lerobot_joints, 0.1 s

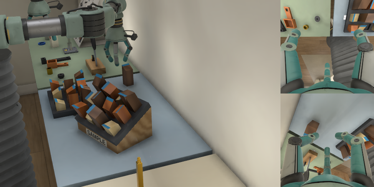R joints 88 36 -88 71 -126 110 20, 600 -267 138, -1 1 -100, -94 34 2, 50, tips 0 -33 146, 29 16 146, -29 16 146. L joints 105 19 -92 104 -111 109 -41, 446 34 241, 0 0 -100, 0 -100 0, 142, tips 0 82 147, 71 -41 147, -71 -41 147. Torso joints 340. Base. Camera -422 -1354 681, 66 62 -43, 67 -74 -5
{"right_j1.pos": 88.5, "right_j2.pos": 35.7, "right_j3.pos": -88.4, "right_j4.pos": 71.2, "right_j5.pos": -126.1, "right_j6.pos": 110.0, "right_j7.pos": 19.8, "right_grip.pos": 35, "right_thumb_x.pos": 0.0, "right_thumb_y.pos": -33.4, "right_thumb_z.pos": 145.9, "right_index_x.pos": 28.5, "right_index_y.pos": 16.1, "right_index_z.pos": 146.3, "right_middle_x.pos": -28.6, "right_middle_y.pos": 16.1, "right_middle_z.pos": 146.4, "left_j1.pos": 104.6, "left_j2.pos": 19.2, "left_j3.pos": -91.7, "left_j4.pos": 103.7, "left_j5.pos": -111.2, "left_j6.pos": 109.3, "left_j7.pos": -40.8, "left_grip.pos": 100, "left_thumb_x.pos": 0.0, "left_thumb_y.pos": 82.0, "left_thumb_z.pos": 146.6, "left_index_x.pos": 71.1, "left_index_y.pos": -41.1, "left_index_z.pos": 146.5, "left_middle_x.pos": -71.1, "left_middle_y.pos": -41.0, "left_middle_z.pos": 146.5, "t1.pos": 340.4, "forward.pos": 0.0, "left.pos": 0.0, "turn_left.pos": 0.0}

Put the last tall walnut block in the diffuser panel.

{"right_j1.pos": 88.9, "right_j2.pos": 25.7, "right_j3.pos": -90.2, "right_j4.pos": 49.7, "right_j5.pos": -124.6, "right_j6.pos": 107.5, "right_j7.pos": 7.1, "right_grip.pos": 35, "right_thumb_x.pos": 0.0, "right_thumb_y.pos": -33.5, "right_thumb_z.pos": 145.9, "right_index_x.pos": 29.0, "right_index_y.pos": 15.5, "right_index_z.pos": 146.3, "right_middle_x.pos": -28.6, "right_middle_y.pos": 16.3, "right_middle_z.pos": 146.3, "left_j1.pos": 104.6, "left_j2.pos": 19.2, "left_j3.pos": -91.7, "left_j4.pos": 103.8, "left_j5.pos": -111.2, "left_j6.pos": 109.3, "left_j7.pos": -40.8, "left_grip.pos": 100, "left_thumb_x.pos": 0.0, "left_thumb_y.pos": 82.0, "left_thumb_z.pos": 146.6, "left_index_x.pos": 71.1, "left_index_y.pos": -41.1, "left_index_z.pos": 146.5, "left_middle_x.pos": -71.1, "left_middle_y.pos": -41.0, "left_middle_z.pos": 146.5, "t1.pos": 340.4, "forward.pos": 0.0, "left.pos": -0.1, "turn_left.pos": 0.0}
